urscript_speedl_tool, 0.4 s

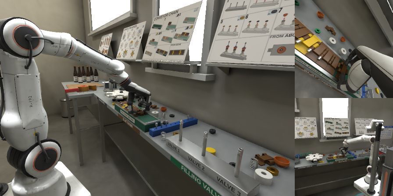R -35 320 855, 10 98 -17, 85 0 52, 21, tips 24 37 155, 24 95 156, 9 64 89, -14 60 79, -31 59 72. Base. Camera 364, 0 25 97, 100 -1 0

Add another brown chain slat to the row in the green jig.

speedl(in_tool([0.022, 0.000, -0.004, 0.00, 0.00, 0.00]), a=5)
rq_move(244)
set_thumb([0.000, 0.000, 0.000])
set_index([0.000, 0.000, 0.000])
set_middle([0.000, 0.000, 0.000])
set_ring([0.000, 0.000, 0.000])
set_little([0.000, 0.000, 0.000])
set_base([0.000, 0.000, 0.000])
